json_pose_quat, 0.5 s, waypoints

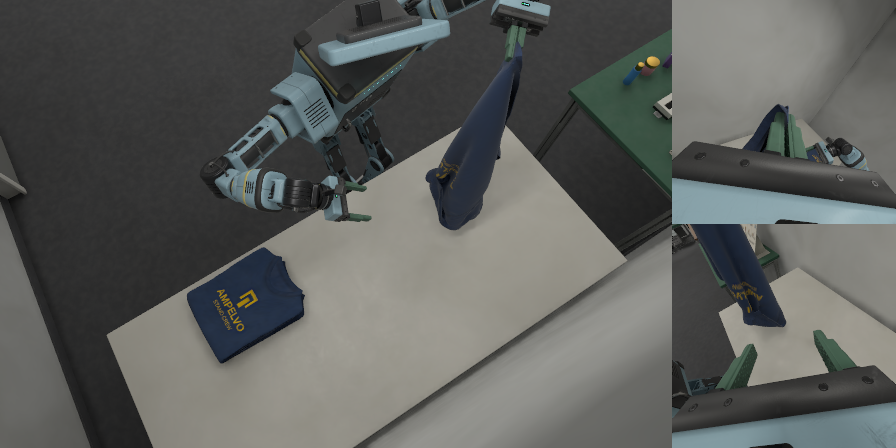R 429 -339 444, 46 67 -58, 83 -56 0, 80. L 509 15 814, 56 -81 -17, -79 -59 18, 3. Base. Camera 804 -687 1623, -30 20 -93, 66 75 -5
{"right": {"position": [0.429, -0.339, 0.444], "rotation": [0.213, -0.785, -0.415, -0.408], "gripper": 0.080}, "left": {"position": [0.509, 0.015, 0.814], "rotation": [0.348, 0.707, -0.292, 0.542], "gripper": 0.003}, "base": [0.000, 0.000, 0.000]}

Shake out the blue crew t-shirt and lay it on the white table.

{"left": {"rotation": [0.348, 0.706, -0.292, 0.543], "gripper": 0.000}}
